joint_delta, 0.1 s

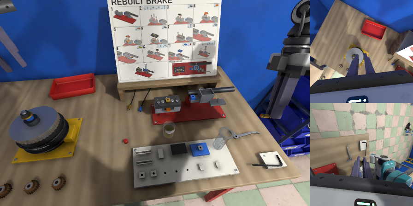R joints 109 51 -113 78 -62 108 -57, 413 -350 146, -47 7 -88, -87 12 47, 9. L joints 123 58 -95 103 -83 108 -92, 455 343 287, 19 18 -97, 71 -71 1, 20. Torso joints 335. Base. Head 0 48. Camera 149 0 482, 67 0 -74, 0 -100 0

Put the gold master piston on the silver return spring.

R500500500501499499501491 L500501500500500500499500 B500500560 E500500
